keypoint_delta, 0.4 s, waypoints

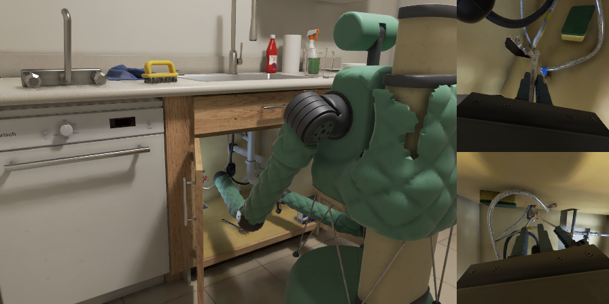R 189 813 1827, -59 38 72, -67 27 -69, 20. L 6 802 1885, 18 68 71, 60 49 -63, 12. Base. Camera 906, 0 28 96, 100 -1 0

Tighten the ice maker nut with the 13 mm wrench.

R500500500 L518513485478482524491493505 B500500500
